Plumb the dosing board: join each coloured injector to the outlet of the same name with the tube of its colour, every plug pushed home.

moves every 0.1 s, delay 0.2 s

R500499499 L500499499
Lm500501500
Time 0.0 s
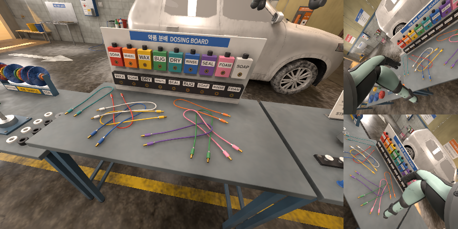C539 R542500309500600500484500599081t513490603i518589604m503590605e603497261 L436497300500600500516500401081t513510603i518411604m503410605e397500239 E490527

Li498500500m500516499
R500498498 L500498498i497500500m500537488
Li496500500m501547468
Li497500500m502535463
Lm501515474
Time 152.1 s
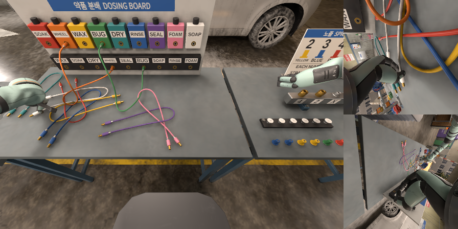C554 R589567327502560580406527482000t515531590i516548592m505537563e632573244 L351621335443574465527476407001t519451599i513436596m501438610e375552261 E500545

Lt499542505i499486500m500482497
Lt500536501i503501504m502497497
Lt499529498i505508506m503502498
L501498499t499518497i505509506m503505498
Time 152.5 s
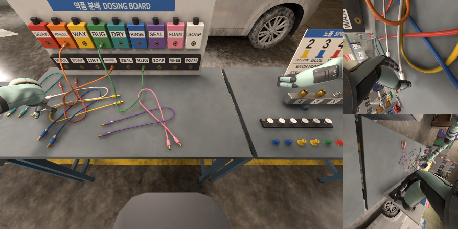C554 R589567327502560580406527482000t515531590i516548592m505537563e633574244 L351621335443574465527476407059t515487607i511416597m500416609e375552261 E500545

Lt499510497i503505504
Lt499505498i502503503m501502498
Li503505503
Li504505503
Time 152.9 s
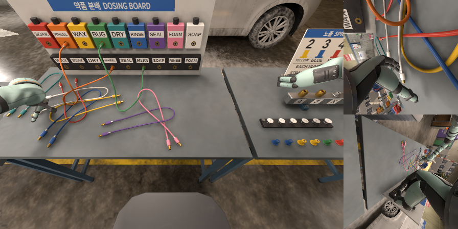C554 R589567327502560580406527482000t515531590i516548592m505537563e632574244 L351621335443574465527476407075t514510603i516424604m503421606e375552261 E500545

Li505502502
L499500499i505496501
L498496502i505491499
L497490505i503487496
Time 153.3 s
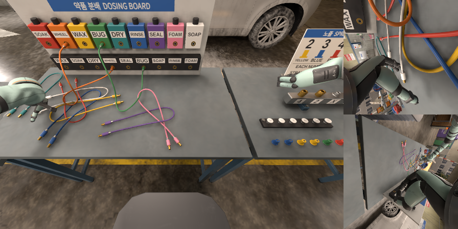C554 R589567327502560580406527482000t515531590i516548592m505537563e632574244 L351620335443574465527477407075t513511603i518426607m503421605e375552261 E500545

L500479506499500499500i499490496
L504470504i497498498
L505471502i497504501
L505476501i498505502
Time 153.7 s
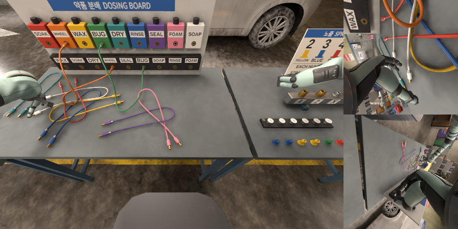C554 R589567327502560580406527482000t515531590i516548592m505537563e633573243 L351614337444575464527476407081t513511603i520415604m503421605e375551261 E500545

L503481501i499504501
L502487501
Lt500501500
Li500501500
